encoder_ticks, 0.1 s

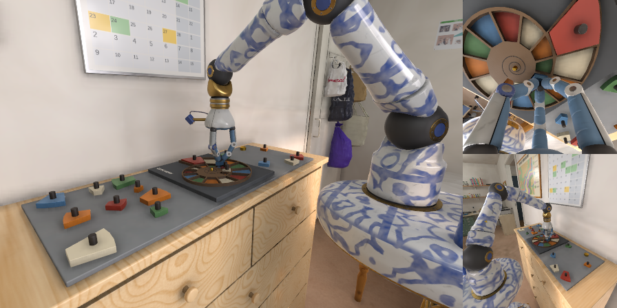R joints -55 40 -53 96 35 63 67, 518 152 64, 0 0 -100, 25 -97 0, 7, tips 0 -10 146, 10 6 146, -10 6 146. Torso joints 535. Base. Camera 26 662 266, 63 -73 -27, -75 -66 2
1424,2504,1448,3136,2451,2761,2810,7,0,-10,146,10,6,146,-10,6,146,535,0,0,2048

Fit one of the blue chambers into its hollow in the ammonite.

1428,2511,1454,3135,2455,2758,2808,0,0,-2,143,0,0,141,0,0,140,535,0,0,2048
